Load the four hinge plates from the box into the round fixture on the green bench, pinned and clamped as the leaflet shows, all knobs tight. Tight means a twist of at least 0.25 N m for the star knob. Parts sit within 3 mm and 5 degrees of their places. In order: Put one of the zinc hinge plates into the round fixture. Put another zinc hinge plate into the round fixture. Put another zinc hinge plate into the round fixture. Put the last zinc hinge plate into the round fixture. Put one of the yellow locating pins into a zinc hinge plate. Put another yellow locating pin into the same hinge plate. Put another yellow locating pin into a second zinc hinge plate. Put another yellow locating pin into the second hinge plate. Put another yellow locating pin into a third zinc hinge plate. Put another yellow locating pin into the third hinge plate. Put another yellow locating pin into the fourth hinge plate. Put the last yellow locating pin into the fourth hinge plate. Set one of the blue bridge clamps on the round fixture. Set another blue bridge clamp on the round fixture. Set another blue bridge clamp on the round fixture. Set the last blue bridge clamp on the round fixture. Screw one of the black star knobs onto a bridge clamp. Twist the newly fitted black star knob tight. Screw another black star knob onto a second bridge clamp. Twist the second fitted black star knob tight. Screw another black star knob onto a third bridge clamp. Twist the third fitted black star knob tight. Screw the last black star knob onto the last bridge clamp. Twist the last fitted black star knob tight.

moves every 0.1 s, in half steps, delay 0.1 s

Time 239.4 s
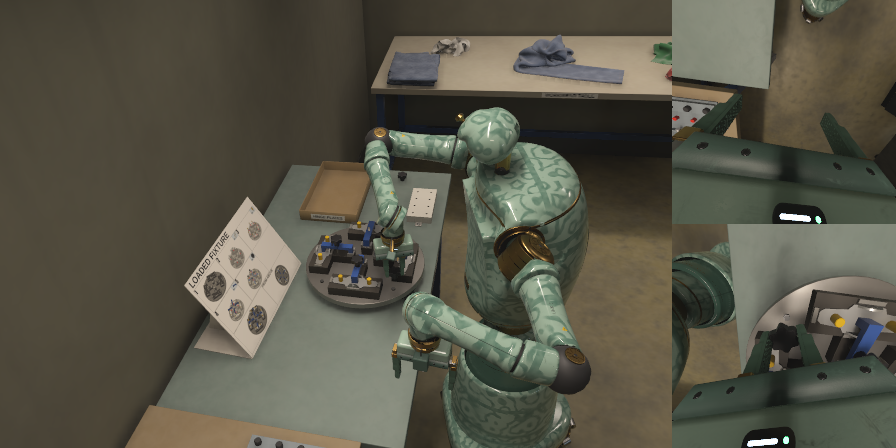C537 R514798577499600500402499481035e511725646 L523773457500600500594500467110e589737432

R500480546501416498500
R500480546500416500500
R498480545500416500500
R500480546500416500500
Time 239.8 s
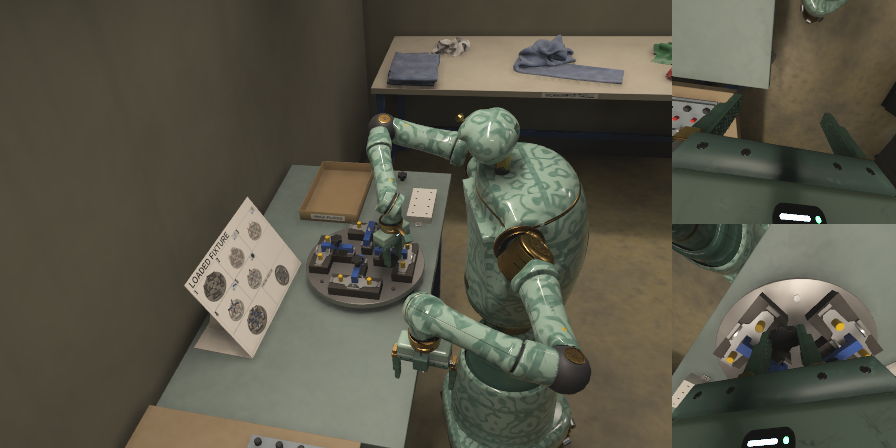C537 R514794587500600500432499427035e514718655 L523773457500600500594500467110e589737432

R499480548500414500500
R498482551500416500500
R500484554500418500500
R500488552500424500500
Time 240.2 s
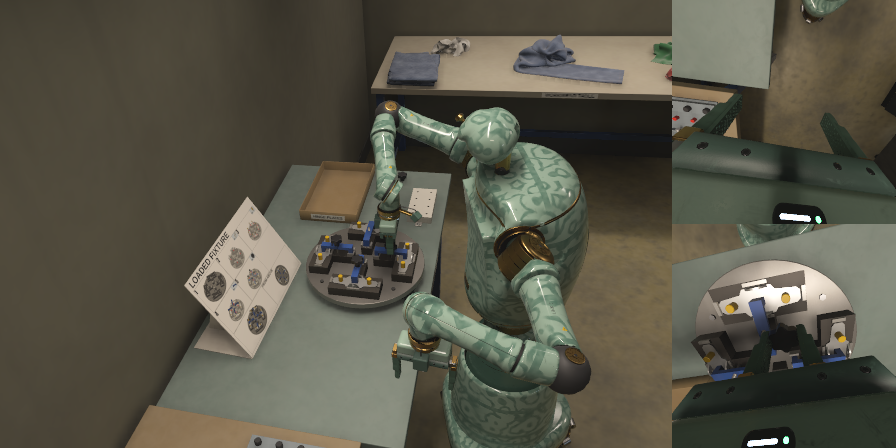C537 R514790598500600499488499401035e520713665 L524773457500600500594500467110e589737432

R499496539500440500500
R501504525502460501500
R501506513502480501500
hold
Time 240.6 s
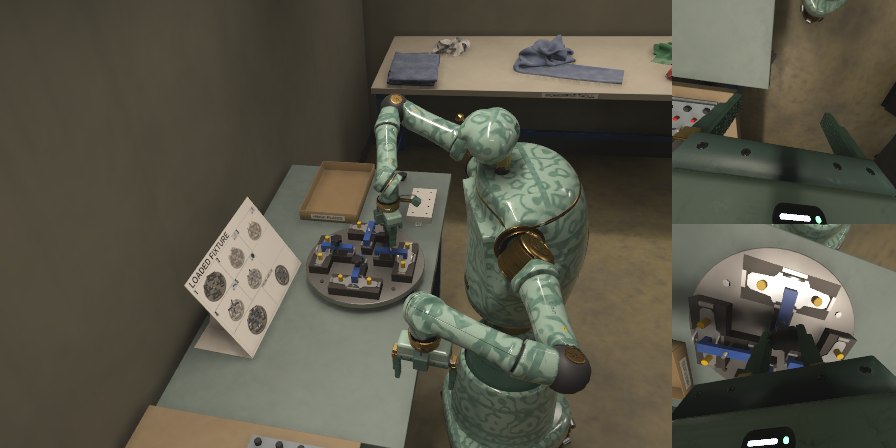C537 R514790605500600500527500404035e525711672 L524773457500600500594500467110e589737432

hold
hold
R500508500
R502518501
R502522501
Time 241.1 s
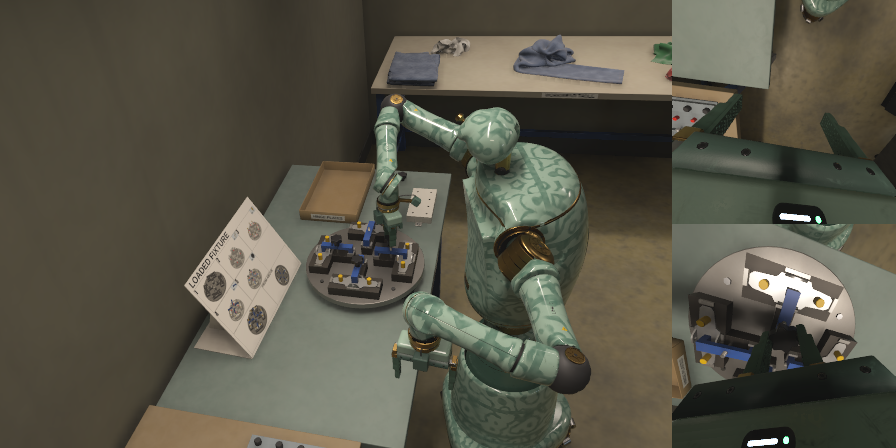C537 R514791606500600500528500404035e525711673 L524773457500600500594500467110e589737432

R502520501
R502512501501500502500
hold
hold
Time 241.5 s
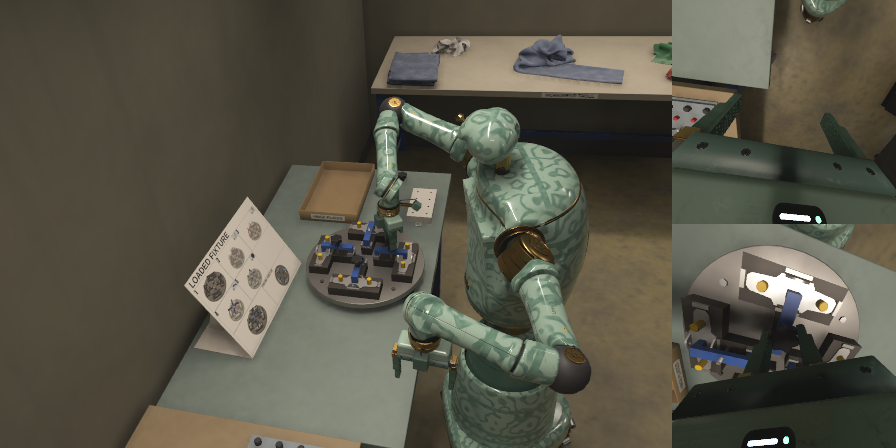C537 R514795606499600500528500404035e524713672 L524773457500600500594500467110e589737432

R500504500500536500500
R500504500500576500500
R500504500500598500500
R500504500500606500500
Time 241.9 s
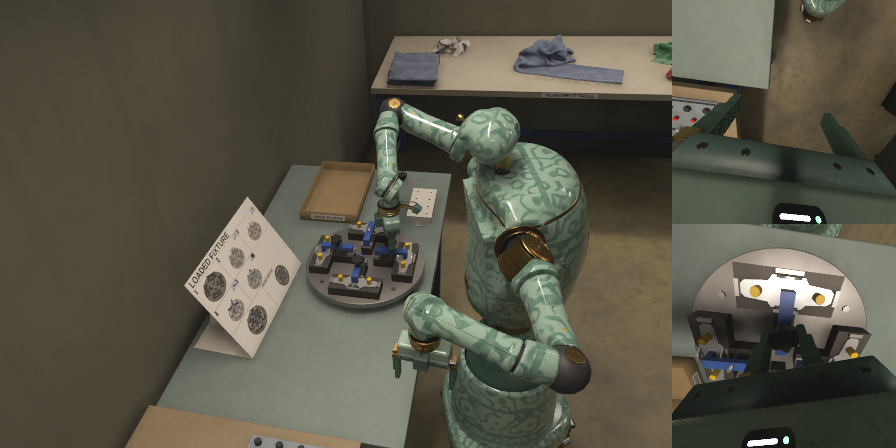C537 R514795606499600500501500400035e524714673 L524773457500600500594500467110e589737432

R500504500500610500500
R499504502500612500500
R499504502500612500500
R499504502500614500500
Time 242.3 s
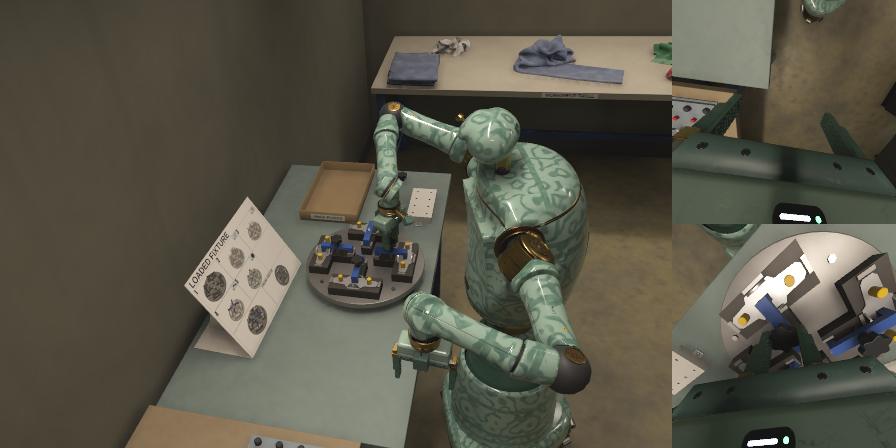C537 R514795605499600500429499429035e524719674 L524773457500600500594500467110e589737432

R499504502500614500500
R499504502500612500500
R499504502500612500500
R501504502500614500500
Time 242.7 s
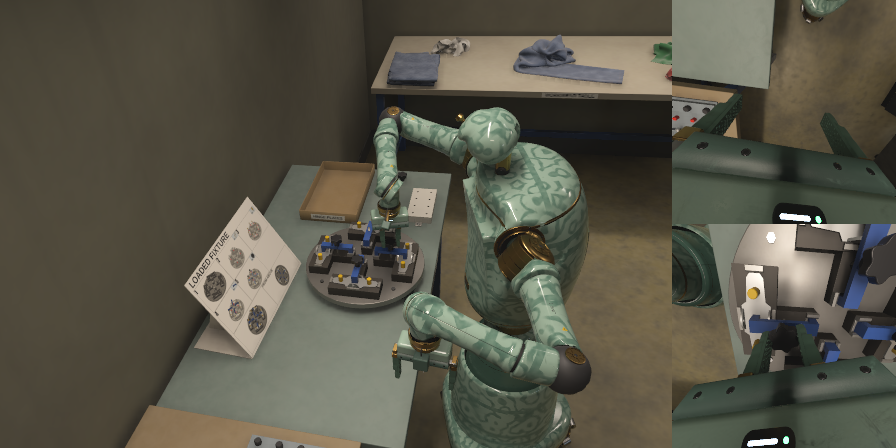C537 R514795605499600500400499505035e523724676 L524773457500600500594500467110e589737432

R501504502500612500500
R501504502500612500500
R502504501500614500500e498520499
R502504501500614500500
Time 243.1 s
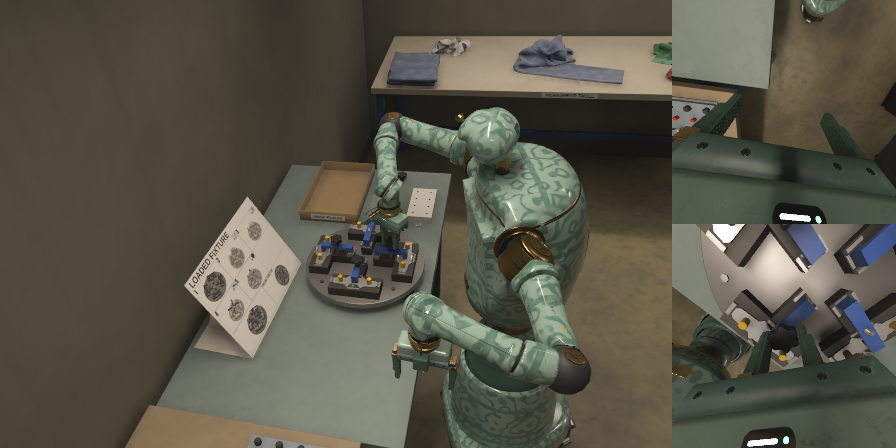C537 R513795606498600500436499577035e523729677 L524773457500600500594500467110e589737432

R502504501500612500500
R502504501500612500500
R502504501500612500500
R502504501500612500500
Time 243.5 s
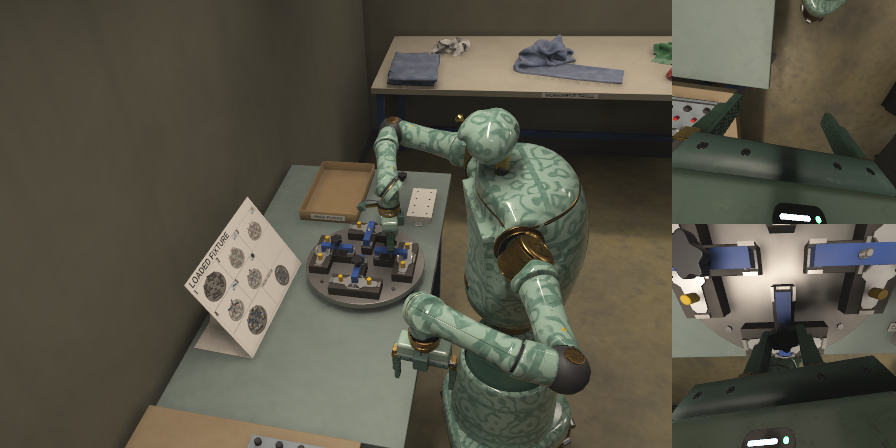C537 R513795606499600500514500599035e523734677 L523773457500600500594500467110e589737432

R502504501500612500500
R502504501500612500500
R502504499500614500500
R502504499500612500500
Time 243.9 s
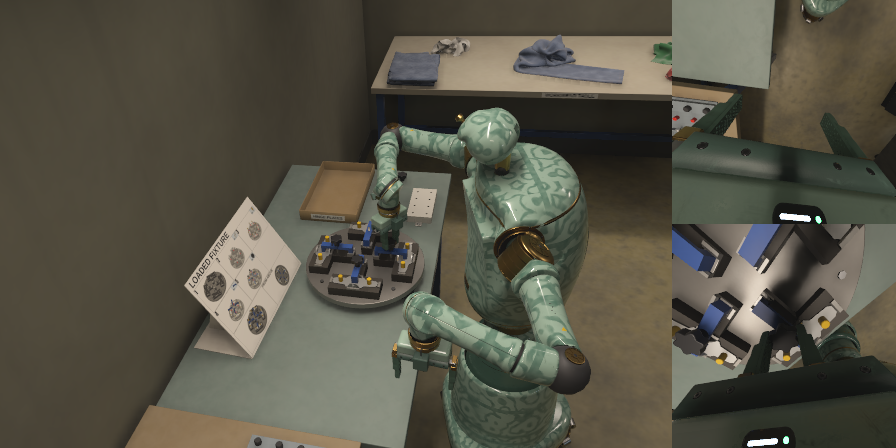C537 R513795606499600500583501556035e524740677 L524773457500600500594500467110e589737432

R501504498500602500500
R501504498500588500500
R501502498499554502500
R501502498500520500500
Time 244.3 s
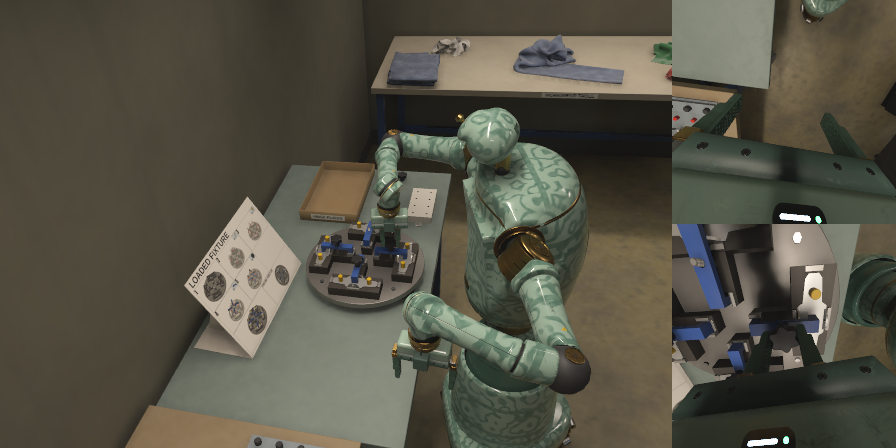C537 R514795606499600500599501485035e524746677 L524773457500600500594500467110e589737432

hold
hold
R501504498500500500514
hold
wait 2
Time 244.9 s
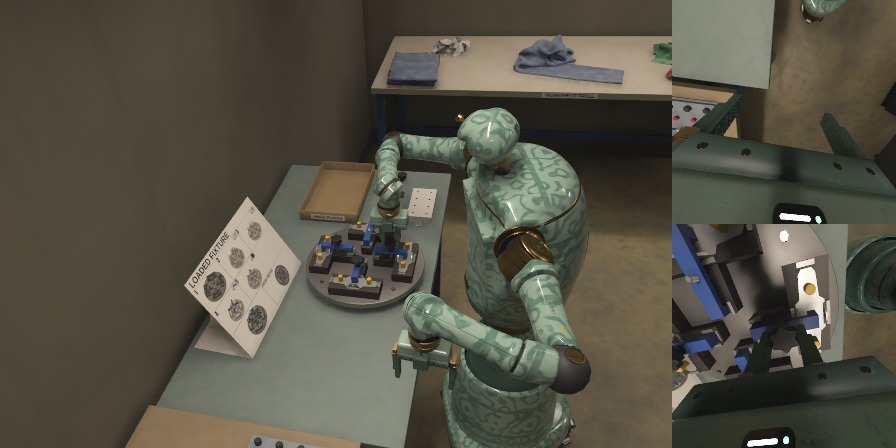C537 R514795606499600500597501476035e524747677 L524773457500600500594500467110e589737432

hold
hold
R501498502500482500500
R499498502500446500500
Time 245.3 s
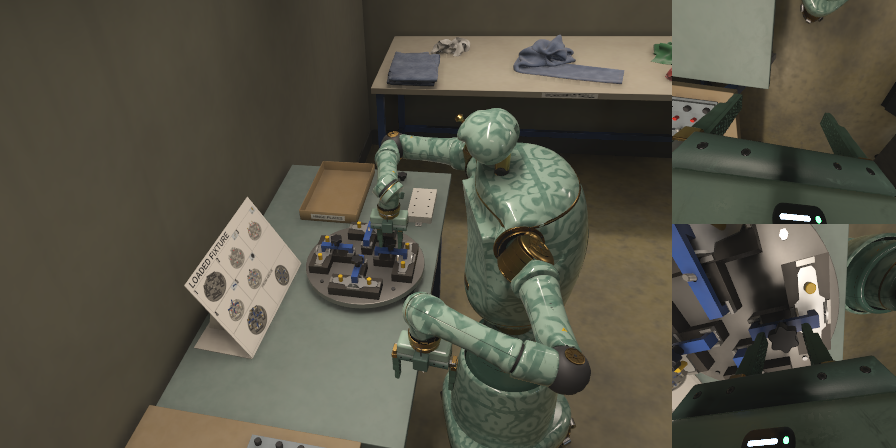C537 R514795606499600500597501477049e524747677 L524773457500600500594500467110e589737432

R500498500500416500500
R502498501500398500500
R502498501500392500500e498464501
R500500500500390500500
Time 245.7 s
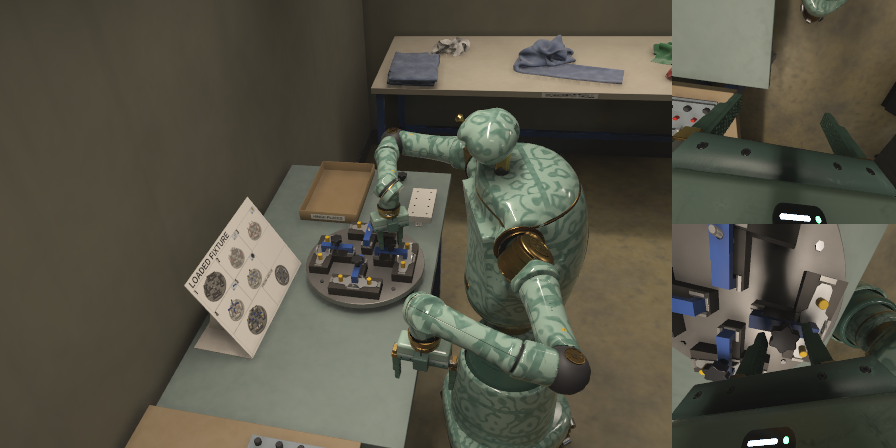C537 R514795606499600501595501532049e524743677 L523773457500600500594500467110e589737432

R500500500500390500500
R500498500500390500500
R500498500500388500500
R500498500500388500500
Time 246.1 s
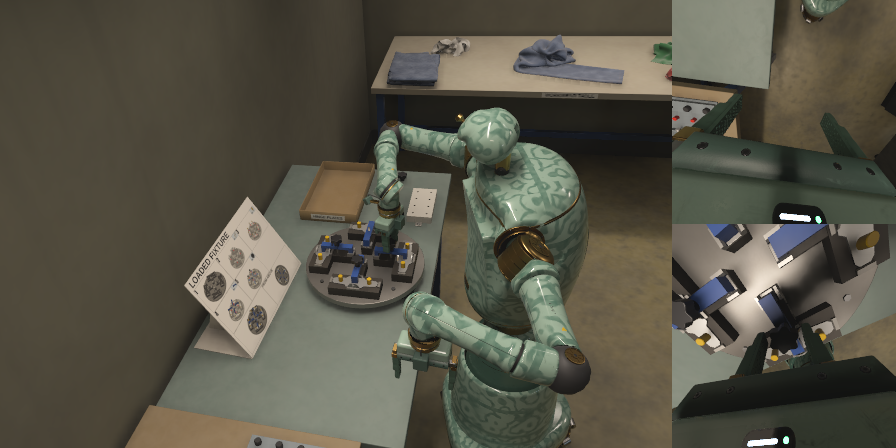C537 R513795606499600501541500591049e523736677 L523773457500600500594500467110e589737432

R502498501500390500500
R502500501500390500500
R500500500500390500500
R500498500501390498500
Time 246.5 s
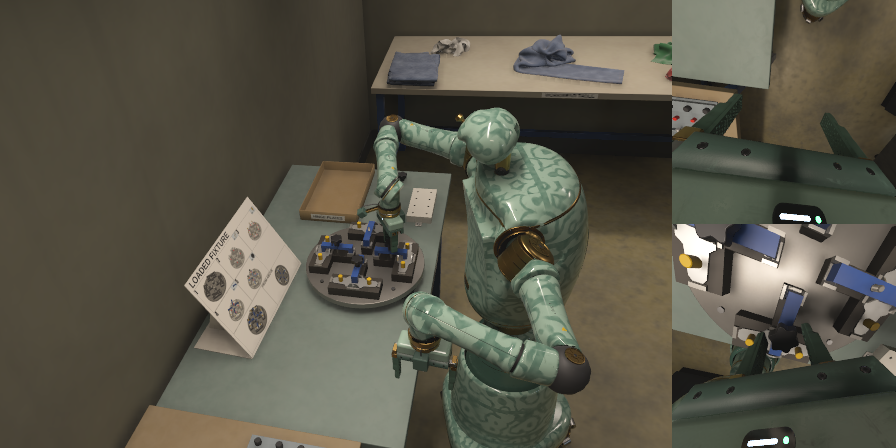C537 R514795606498600500460499592049e523731677 L524773457500600500594500467110e589737432

R500498500501390498500
R502500501500388500500
R502500501500388500500
R500498500500390500500
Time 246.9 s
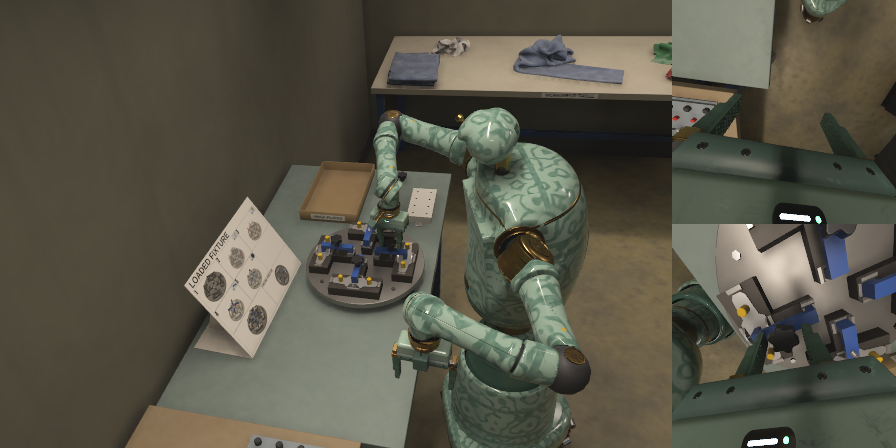C537 R514795606499600500405498532049e523726676 L523773457500600500594500467110e589737432

R500498500501390498500e501470496
R500498500501390498500
R500498500500390500500
R502500501498390499500
